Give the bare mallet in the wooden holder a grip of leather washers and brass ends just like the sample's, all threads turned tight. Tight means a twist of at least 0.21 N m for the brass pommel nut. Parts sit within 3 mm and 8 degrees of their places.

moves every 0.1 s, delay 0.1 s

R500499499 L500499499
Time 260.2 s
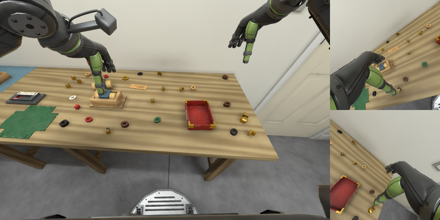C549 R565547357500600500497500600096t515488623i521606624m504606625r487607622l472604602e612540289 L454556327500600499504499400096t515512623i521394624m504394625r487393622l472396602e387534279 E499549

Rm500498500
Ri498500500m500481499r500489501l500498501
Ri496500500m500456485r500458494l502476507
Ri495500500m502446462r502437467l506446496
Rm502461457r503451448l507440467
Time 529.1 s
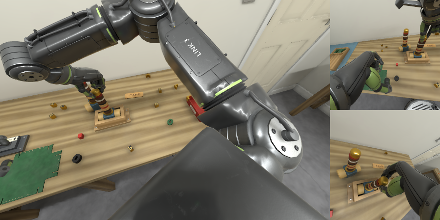C553 R433585332501600501536499593023t514528624i524567625m506566625r490543556l478542551e495521328 L405577270529592527567500426029t516484607i516423608m506456574r490460566l479461559e384547167 E459553

Rt500499500i500501500m500501500
Rt500497500i500503500m500503500
Rt500496500i500505500m500505500
Rt501491500i500509500m500510500r500499504l500499501
Rt502491500i500505500m500508500l501498505
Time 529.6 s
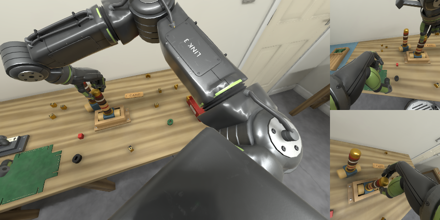C553 R433586332501600501537499593032t513523624i524571625m506570625r490543556l478541551e495521328 L405577270529592527567500426029t516484607i516423608m506456574r490460566l479461559e384547166 E459553

Rt501496500m500504500r500497504l500499504
R502499499500498500500t501500500r500499505l500499503
R502499500500483500500r500499505l500500502
R502499501499465501500r500501503
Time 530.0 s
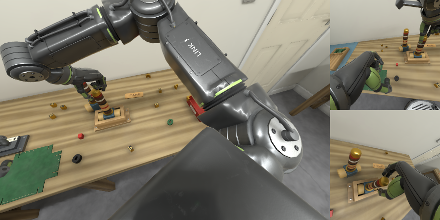C553 R433586332501600501533499595043t515518624i524575625m506576625r490540563l478539555e495521328 L405577269529592527567500426029t516484607i516423608m506456574r490460566l479461559e385547166 E459553

R502498501499457501500r500500502l501500502e533494517
R502498500500455500500
R502499499500455500500l500500502
R501499500499455500500l500500502e538506517
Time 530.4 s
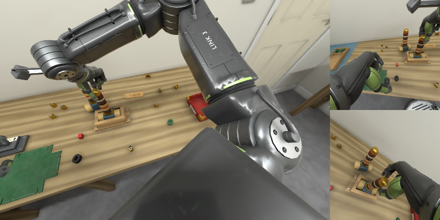C553 R433585332500600501469500595043t515518624i524575625m506576625r490540566l479539558e508519335 L405577269529592527567500426029t516484607i516423608m506456574r490460566l479461559e384547166 E459553

R501500500499455500500
R502499500500455501500
R502499500500457501500e530513510
R501499501499459500500
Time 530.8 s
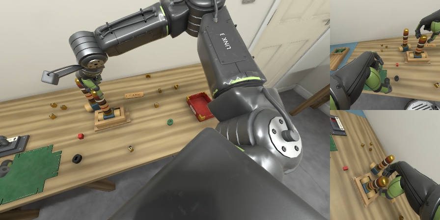C553 R433586332500600501416500554043t515518624i524575625m506576625r490540566l478539559e524524342 L405577269529592527567500426029t516484607i516423608m506456574r490460566l479461559e384547166 E459553

R501499501499471500500
R501499501500488501500
hold
hold
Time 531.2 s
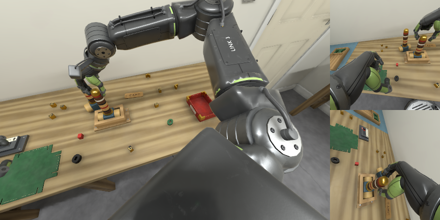C553 R433585332500600501403500523043t515518624i524575625m506576625r490540566l478539559e530528344 L405577269529592527567500426029t516484607i516423608m506456574r490460566l479461559e384547166 E459553

Rt500502500i500498500m500498500
Rt500505500i500496500m500495500
Ri500496500
Rt500504500i500496500m500495500
Rt500504500i500496500m500495500
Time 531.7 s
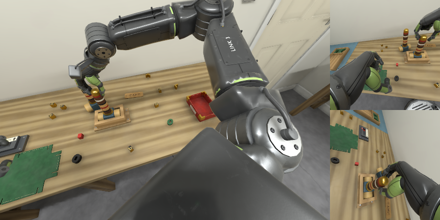C553 R433585332500600501403500523034t515522624i524571625m506571625r490540566l478539559e530528345 L405577269529592527567500426029t516484607i516423608m506456574r490460566l479461559e384547166 E459553

Rt500504500i500496500m500495500
Rt500504500i500501500m500495500
Rt500501500i499499500m500499500
Rt501514496i499492498m500494497r500500499l501500499
Rt502525492i498486497m500489495r500500497l501500497
Rt503531488i498484495m499485493
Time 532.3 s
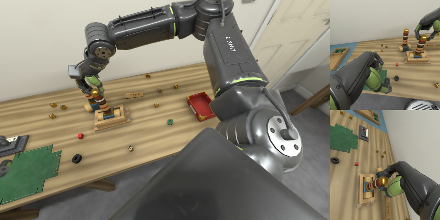C553 R433585332500600501403500523027t515526624i524570625m506567625r490540565l479539559e530528345 L405577269529592527567500426029t516484607i516423608m506456574r490460566l479461559e384547166 E459553

R501500499500513500500t503529489r500500497l501500497e495502500
R501500499500531500500t503529489i498483495m499484493r500500497
R501500499500530500500m500486494l500500498
R501500500500515500500t507529489i498485496r500500497l500500498
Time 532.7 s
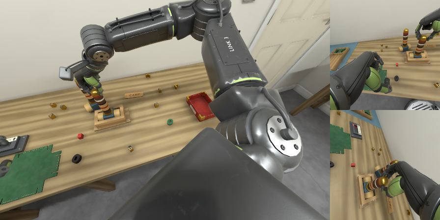C553 R432585332500600500410500544022t512529623i524567625m505565624r490540562l479539555e527527344 L405577269529592527567500426029t516484607i516423608m506456574r490460566l479461559e384547166 E459553

hold
Rt511529489i497487496m500486494r500501497l500501498
hold
R501500500500505499500t512529489l500501498
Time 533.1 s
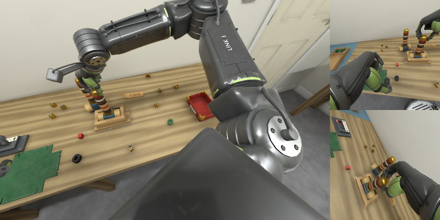C553 R433585332499600500416500555022t510529623i525566625m505565624r490540558l479540553e526526344 L405577269529592527567500426029t516484607i516423608m506456574r490460566l479461559e384547166 E459553

R501500499500513499500
R501500499501514500500r500501499l500501499
hold
Rt512530489i497486496r500501499
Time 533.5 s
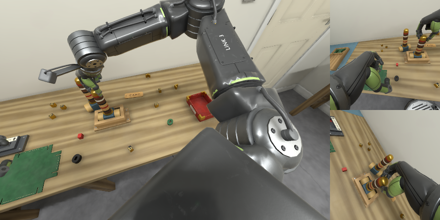C553 R433585332500600500424499565022t511528623i525566625m505564624r490541557l478541551e523525343 L405577269529592527567500426029t516484607i516423608m506456574r490460566l479461559e384547166 E459553

hold
Rt512530488r499502499
hold
R501500499500502499500
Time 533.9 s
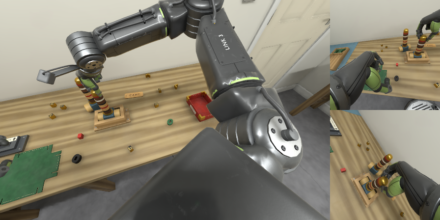C553 R433585332500600501425499566022t512529624i525567625m505564624r490542556l478542551e523525342 L405577269529592527567500426029t516484607i516423608m506456574r490460566l479461559e384547166 E459553

R501500499500511499500
R501500499500518500500
R500500499500513500500
Rt512529488i497484495m500487495
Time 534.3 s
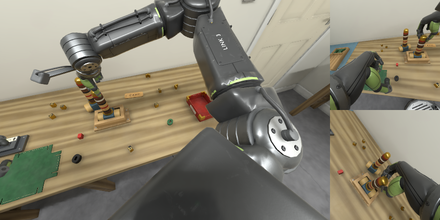C553 R433585332500600501435499576022t513529624i525567625m505564624r490543556l478542551e520524341 L405577269529592527567500426029t516484607i516423608m506456574r490460566l479461559e384547166 E459553

hold
hold
hold
R501500499500512500500
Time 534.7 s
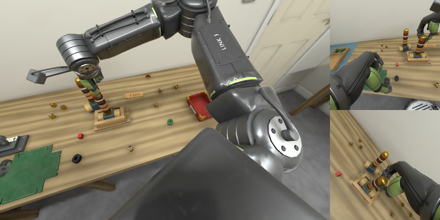C553 R433585332500600501438500578021t515529624i525567625m505563624r490543556l478542551e519524341 L405577269529592527567500426029t516484607i516423608m506456574r490460566l479461559e384547166 E459553

R501500499500522500500
R500500499500517500500
hold
hold
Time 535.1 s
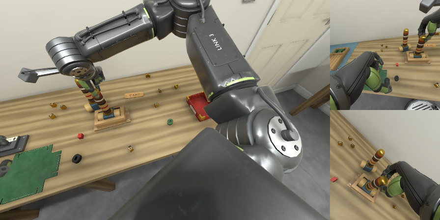C553 R433585332500600501455499589021t516529624i525567625m505563624r490543556l478542551e514523339 L405577269529592527567500426029t516484607i516423608m506456574r490460566l479461559e384547166 E459553

hold
R500500500500516500500t508529488i496483494m500489496
R500500499500529500500e473496488
R500500499500522500500
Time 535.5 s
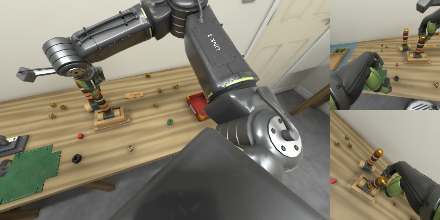C553 R432585332500600500464500593021t516528624i525567625m505562624r490543556l478542551e511523338 L405577269529592527567500426029t516484607i516423608m506456574r490460566l479461559e384547166 E459553

R500500500500509500500
hold
hold
R501500500500516500500
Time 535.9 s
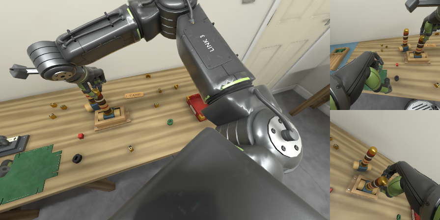C553 R433585332500600501483499599022t515528624i523567625m505563624r490543556l478542551e507522336 L405577270529592527567500426029t516484607i516423608m506456574r490460566l479461559e384547167 E459553

R500500500500530500500
R499500500500523500500
R500500500
hold
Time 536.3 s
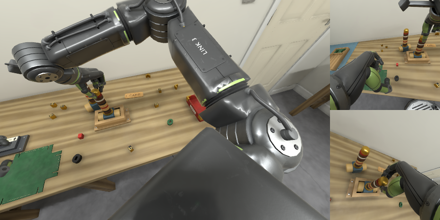C553 R433585332500600501510499599022t512528623i523567625m505564625r490543556l478542551e500523333 L405577270529592527567500426029t516484607i516423608m506456574r490460566l479461559e384547167 E459553

hold
hold
R501500500499503500500
R501500500499509500500t513530488m500487494
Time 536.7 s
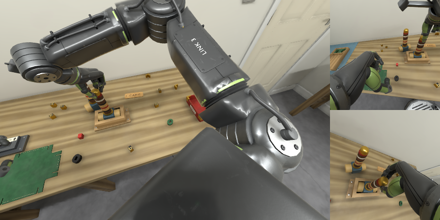C553 R433585332500600501511499599022t512528623i523567625m505564625r490543556l478542551e500523333 L405577269529592527567500426029t516484607i516423608m506456574r490460566l479461559e384547166 E459553

R501500500500515501500
R501500500500512501500e491500494
Rt515530488
hold
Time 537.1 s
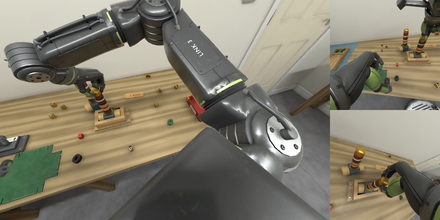C553 R433585332500600501525499597023t514528624i524566625m505565625r490543556l478542551e497524331 L405577269529592527567500426029t516484607i516423608m506456574r490460566l479461559e384547166 E459553

hold
Rt505516495i499492498m500492497
Rt499500500i500500501m500499500
Rt499498500i500502500m500502500
Rt500496500i499504500m500504500
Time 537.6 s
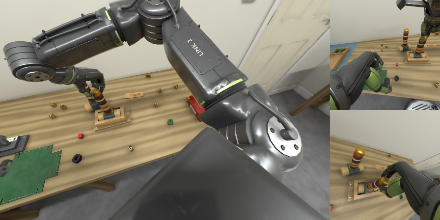C553 R433585332500600501526499597024t515527624i524567625m505566625r490543556l478542551e497523331 L405577269529592527567500426029t516484607i516423608m506456574r490460566l479461559e384547166 E459553

Rt500491500i500509500m500509500r500499502l500499501
Ri500510500m501509500r501496503l501497503
Rt500495500i500504500m501505500r500499505l501498505
Rt500499500i500499500r500499504
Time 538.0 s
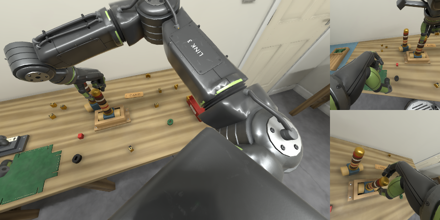C553 R433586332500600500526500596041t515519624i524576625m505574625r490541557l478540552e497523331 L405577269529592527567500426029t516484607i516423608m506456574r490460566l479461559e384547166 E459553

R501499500500488500500t500501500i500498500r500501505l500500502
R501499501500467500500l500500502
R502498501499453500500r500500502e536496518
R503498501499449500500r500500502l500500502
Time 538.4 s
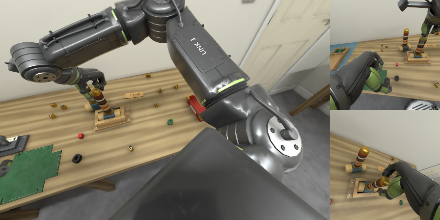C553 R433586332500600500503500600042t515518624i524575625m506575625r490541563l478539556e502523334 L405577269529592527567500426029t516484607i516423608m506456574r490460566l479461559e385547167 E459553

R502499500500449501500
R501500500499449501500r500499501l501500502e543510517
R501499500500460500500r500499501
R501498500500481501500
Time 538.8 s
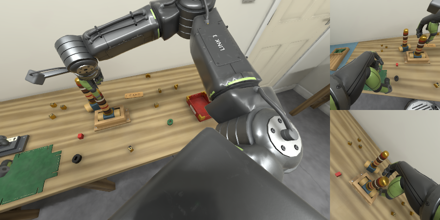C553 R432586332501600500432501574042t515518624i524575625m506575625r490541565l478539559e520525342 L405577269529592527567500426029t516484607i516423608m506456574r490460566l479461559e384547166 E459553

hold
hold
hold
Rt500504500i500496500m500496500
